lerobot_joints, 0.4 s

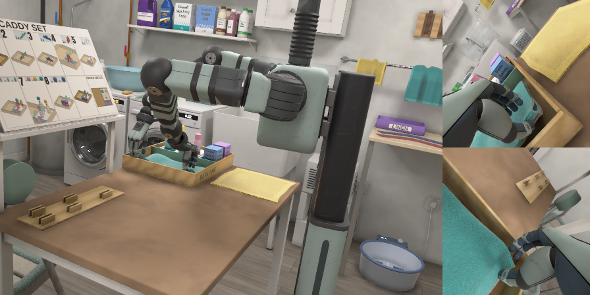R joints 107 3 -2 63 -33 -34 -61, 583 -141 61, -2 -19 -98, 19 96 -19, 28, tips 12 18 105, 20 60 105, 5 57 105, -8 34 55. L joints 95 10 55 98 10 -11 -99, 377 -112 57, -3 -16 -99, 18 97 -16, 29, tips 13 -18 104, 18 -60 105, 3 -60 105, -11 -60 102. Torso joints 750. Base. Camera -13 1128 480, 22 -94 -25, -96 -25 12
{"right_j1.pos": 106.7, "right_j2.pos": 2.6, "right_j3.pos": -1.7, "right_j4.pos": 63.1, "right_j5.pos": -32.8, "right_j6.pos": -34.0, "right_j7.pos": -61.5, "right_grip.pos": 35, "right_thumb_x.pos": 12.2, "right_thumb_y.pos": 18.0, "right_thumb_z.pos": 104.8, "right_index_x.pos": 20.0, "right_index_y.pos": 60.4, "right_index_z.pos": 105.4, "right_middle_x.pos": 5.3, "right_middle_y.pos": 57.1, "right_middle_z.pos": 104.6, "right_ring_x.pos": -8.1, "right_ring_y.pos": 33.9, "right_ring_z.pos": 54.9, "left_j1.pos": 95.3, "left_j2.pos": 9.9, "left_j3.pos": 54.8, "left_j4.pos": 97.9, "left_j5.pos": 9.9, "left_j6.pos": -10.6, "left_j7.pos": -99.1, "left_grip.pos": 36, "left_thumb_x.pos": 12.7, "left_thumb_y.pos": -18.4, "left_thumb_z.pos": 104.1, "left_index_x.pos": 17.6, "left_index_y.pos": -59.9, "left_index_z.pos": 104.8, "left_middle_x.pos": 3.1, "left_middle_y.pos": -59.9, "left_middle_z.pos": 104.9, "left_ring_x.pos": -10.8, "left_ring_y.pos": -60.2, "left_ring_z.pos": 102.3, "t1.pos": 750.0, "forward.pos": 0.0, "left.pos": 0.0, "turn_left.pos": 0.0}

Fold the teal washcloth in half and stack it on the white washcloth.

{"right_j1.pos": 108.6, "right_j2.pos": 2.4, "right_j3.pos": -1.8, "right_j4.pos": 64.5, "right_j5.pos": -33.0, "right_j6.pos": -34.3, "right_j7.pos": -61.0, "right_grip.pos": 49, "right_thumb_x.pos": 12.6, "right_thumb_y.pos": 13.8, "right_thumb_z.pos": 104.7, "right_index_x.pos": 20.0, "right_index_y.pos": 64.3, "right_index_z.pos": 105.4, "right_middle_x.pos": 5.2, "right_middle_y.pos": 71.6, "right_middle_z.pos": 106.1, "right_ring_x.pos": -8.1, "right_ring_y.pos": 33.9, "right_ring_z.pos": 55.3, "left_j1.pos": 97.1, "left_j2.pos": 10.6, "left_j3.pos": 55.4, "left_j4.pos": 99.5, "left_j5.pos": 10.4, "left_j6.pos": -10.8, "left_j7.pos": -98.0, "left_grip.pos": 46, "left_thumb_x.pos": 12.7, "left_thumb_y.pos": -14.3, "left_thumb_z.pos": 104.1, "left_index_x.pos": 17.6, "left_index_y.pos": -64.2, "left_index_z.pos": 104.9, "left_middle_x.pos": 3.1, "left_middle_y.pos": -64.2, "left_middle_z.pos": 104.9, "left_ring_x.pos": -10.9, "left_ring_y.pos": -64.6, "left_ring_z.pos": 102.3, "t1.pos": 750.0, "forward.pos": 0.0, "left.pos": 0.0, "turn_left.pos": 0.0}
